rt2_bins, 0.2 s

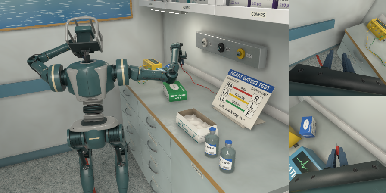R 422 -694 135, 53 -34 -78, -38 -92 14, 11. L 510 74 223, 66 -31 -68, -43 -90 0, 28. Base. Camera -1596 -229 722, 92 -7 -39, -10 -99 -6

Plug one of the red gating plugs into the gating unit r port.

0 116 157 141 128 134 102 254 128 128 128 128 128 128 191 128 128 128
